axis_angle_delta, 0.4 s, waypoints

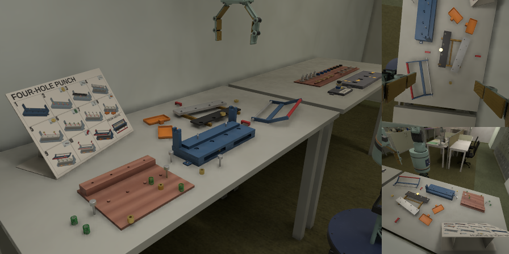R 256 -712 316, 0 0 -100, 0 -100 0, 176. Base. Camera 1359 105 486, -66 -65 -39, -70 71 0

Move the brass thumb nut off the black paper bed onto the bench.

base: 0.9 0.0 0.0
